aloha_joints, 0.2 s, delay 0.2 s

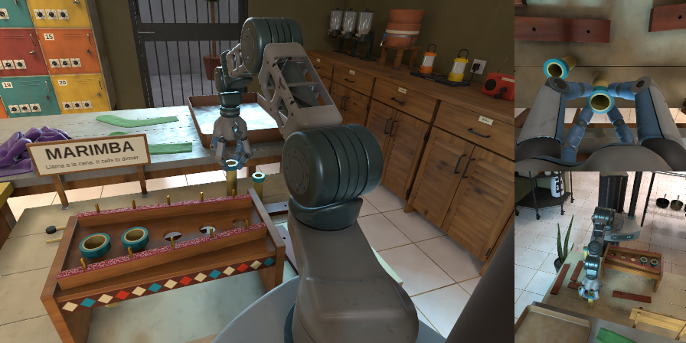R joints 37 -19 51 70 0 59 -40, 659 -247 853, 0 0 -100, 92 38 0, 40, tips 0 -29 156, 29 0 156, 0 29 157, -29 0 156. Torso joints 581. Base. Camera -37 239 1302, 66 -57 -49, -64 -77 2
[0.646, -0.339, 0.886, 1.226, -0.003, 1.032, -0.698, 0.25, 0.000, -0.029, 0.156, 0.029, 0.000, 0.156, 0.000, 0.029, 0.157, -0.029, 0.000, 0.156, 0.581, 0.000, 0.000, 0.000]

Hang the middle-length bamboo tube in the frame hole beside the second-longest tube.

[0.640, -0.337, 0.790, 1.229, -0.004, 1.127, -0.702, 0.15, 0.000, -0.019, 0.153, 0.015, 0.000, 0.150, 0.000, 0.013, 0.150, -0.015, 0.000, 0.150, 0.581, 0.000, 0.000, 0.000]
